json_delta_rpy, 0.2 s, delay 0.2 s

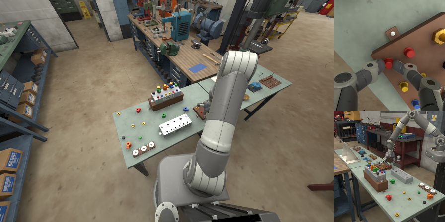R 540 -240 52, 4 -1 -100, 98 -19 4, 12, tips 0 -20 176, 30 121 160, 0 15 179, -30 119 162. Base. Camera 13 150 867, 59 -6 -81, -9 -100 0

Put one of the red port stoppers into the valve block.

{"arm": {"position": {"x": -0.3, "y": 1.6, "z": 18.9}, "grip": 0.00, "thumb": {"thumb_x": 0.0, "thumb_y": 2.6, "thumb_z": -0.8}, "index": {"index_x": 0.0, "index_y": -8.0, "index_z": 6.3}, "middle": {"middle_x": 0.0, "middle_y": -3.9, "middle_z": -1.7}, "ring": {"ring_x": 0.0, "ring_y": -7.2, "ring_z": 5.9}}}
